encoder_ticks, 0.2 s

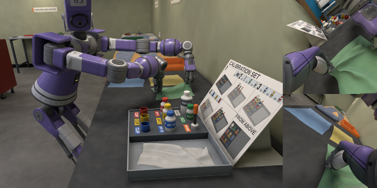R joints 105 1 -86 67 101 -60 -46, 480 181 21, 0 0 -100, -25 97 0, 0, tips 14 38 125, 21 51 126, 1 52 126, -13 47 121. L joints 110 30 -70 30 108 -79 -75, 663 260 67, 0 0 -100, -34 94 0, 0, tips 15 -44 124, 23 -50 125, 7 -51 125, -13 -47 122. Torso joints 386. Base. Camera 773 -1040 480, -29 89 -36, 95 30 -3
3247,2056,1073,2808,3199,1361,1523,0,14,38,125,21,51,126,1,52,126,-13,47,121,3299,2391,1252,2386,3282,1145,1190,0,15,-44,124,23,-50,125,7,-51,125,-13,-47,122,386,0,0,2048

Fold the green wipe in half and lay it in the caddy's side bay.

3252,2057,1076,2811,3200,1357,1528,0,21,84,98,18,24,111,5,37,118,-13,47,121,3299,2391,1252,2384,3282,1144,1189,0,21,-85,99,18,-23,111,5,-38,119,-13,-47,122,386,0,0,2048
